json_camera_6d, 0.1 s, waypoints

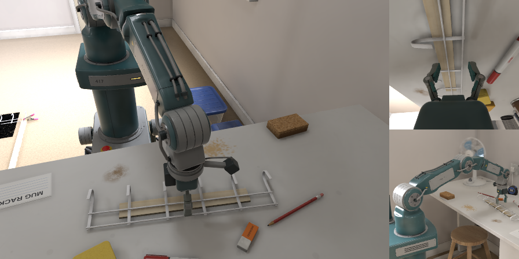R -20 153 591, -2 77 64, 16 63 -76, 53. Camera 534, 3 -77 -63
{"arm": {"position": [-0.020, 0.153, 0.591], "rotation": [0.986, -0.086, 0.139, 0.162, 0.631, -0.759], "gripper": 0.053}}

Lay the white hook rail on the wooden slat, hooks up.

{"arm": {"position": [-0.018, 0.108, 0.553], "rotation": [0.988, -0.075, 0.136, 0.153, 0.635, -0.757], "gripper": 0.054}}
